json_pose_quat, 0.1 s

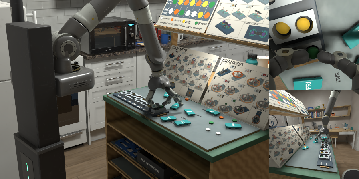R 554 -126 49, 12 -6 -99, 89 -43 14, 14, tips 0 -21 158, 30 100 174, 0 15 160, -30 100 174. Base. Camera -692 -1242 702, 65 69 -32, 73 -69 0
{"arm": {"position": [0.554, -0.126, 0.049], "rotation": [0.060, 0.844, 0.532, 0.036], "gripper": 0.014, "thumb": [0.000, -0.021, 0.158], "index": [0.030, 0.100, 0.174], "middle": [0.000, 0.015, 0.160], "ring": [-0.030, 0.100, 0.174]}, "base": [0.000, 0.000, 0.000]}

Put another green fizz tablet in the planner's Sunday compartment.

{"arm": {"position": [0.554, -0.126, 0.050], "rotation": [0.059, 0.843, 0.533, 0.036], "gripper": 0.000, "thumb": [0.000, -0.019, 0.157], "middle": [0.000, 0.012, 0.159]}}
